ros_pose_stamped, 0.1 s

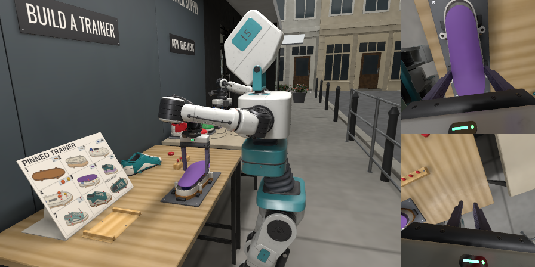R 340 -380 192, 0 1 -100, -49 -87 -1, 31. L 348 90 75, 1 -5 -100, 100 2 1, 98. Base. Camera -77 1210 526, 33 -92 -23, -94 -33 -3
right_pose: {position: {x: 0.3404, y: -0.3803, z: 0.1922}, orientation: {x: -0.967, y: 0.255, z: 0.000, w: 0.003}}
right_gripper: {position: 0.0308}
left_pose: {position: {x: 0.3483, y: 0.0898, z: 0.0749}, orientation: {x: 0.699, y: 0.714, z: -0.015, w: 0.020}}
left_gripper: {position: 0.0977}
base: {forward: 0.0000, left: 0.0000, turn_left: 0.000}

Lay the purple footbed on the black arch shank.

right_pose: {position: {x: 0.3402, y: -0.3804, z: 0.1922}, orientation: {x: -0.967, y: 0.255, z: 0.001, w: 0.003}}
left_pose: {position: {x: 0.3490, y: 0.0933, z: 0.0639}, orientation: {x: 0.699, y: 0.714, z: -0.014, w: 0.021}}
left_gripper: {position: 0.0940}
